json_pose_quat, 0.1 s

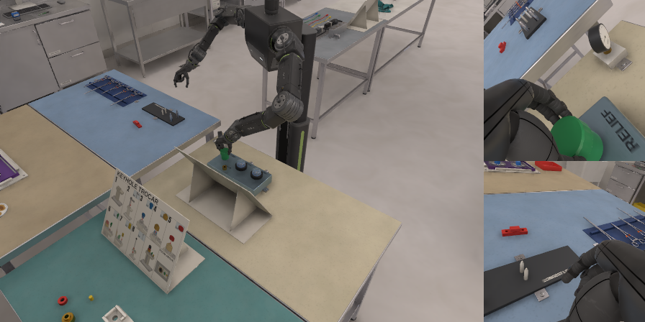R 440 -330 221, 22 41 -88, 88 -47 0, 32, tips 13 8 104, 13 70 105, 5 37 62, -8 34 55, -18 33 50. L 376 186 101, 0 0 -100, -43 90 0, 39, tips 12 -15 104, 20 -66 105, 5 -67 105, -8 -33 49, -18 -33 44. Base. Camera 799 1450 1154, -29 -71 -64, -92 39 -2
{"right": {"position": [0.440, -0.330, 0.221], "rotation": [0.123, -0.832, -0.500, -0.206], "gripper": 0.032, "thumb": [0.013, 0.008, 0.104], "index": [0.013, 0.070, 0.105], "middle": [0.005, 0.037, 0.062], "ring": [-0.008, 0.034, 0.055], "little": [-0.018, 0.033, 0.050]}, "left": {"position": [0.376, 0.186, 0.101], "rotation": [0.002, -0.219, 0.976, 0.001], "gripper": 0.039, "thumb": [0.012, -0.015, 0.104], "index": [0.020, -0.066, 0.105], "middle": [0.005, -0.067, 0.105], "ring": [-0.008, -0.033, 0.049], "little": [-0.018, -0.033, 0.044]}, "base": [0.000, 0.000, 0.000]}

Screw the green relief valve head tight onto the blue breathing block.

{"right": {"position": [0.439, -0.331, 0.221], "rotation": [0.124, -0.832, -0.500, -0.206], "index": [0.013, 0.071, 0.105], "little": [-0.018, 0.033, 0.049]}, "left": {"position": [0.377, 0.186, 0.102], "rotation": [-0.001, -0.041, 0.999, 0.004], "gripper": 0.024, "thumb": [0.016, -0.037, 0.099], "index": [0.019, -0.056, 0.104], "middle": [0.005, -0.055, 0.102], "ring": [-0.008, -0.034, 0.049], "little": [-0.018, -0.034, 0.043]}}
